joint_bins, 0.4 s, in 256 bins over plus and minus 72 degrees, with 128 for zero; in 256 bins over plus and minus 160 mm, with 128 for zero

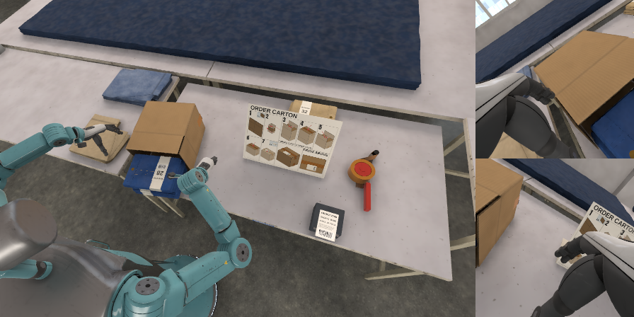R joints 46 32 -31 119 30 -98 56, 519 -179 987, 4 21 -98, 99 -17 1, 96, tips 15 -12 123, 21 106 124, 4 106 125. L joints 94 64 -83 107 71 -60 50, 549 272 1033, 0 -21 -98, -100 2 0, 96, tips 15 12 123, 22 -106 124, 4 -106 125. Torso joints 307. Base. Camera 172 -516 1850, 45 22 -87, 27 -96 -11

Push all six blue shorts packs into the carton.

128 128 128 128 128 128 128 255 128 128 128 128 128 128 128 128 128 128 128 128 128 128 128 128 255 128 128 128 128 128 128 128 128 128 128 165 215 108
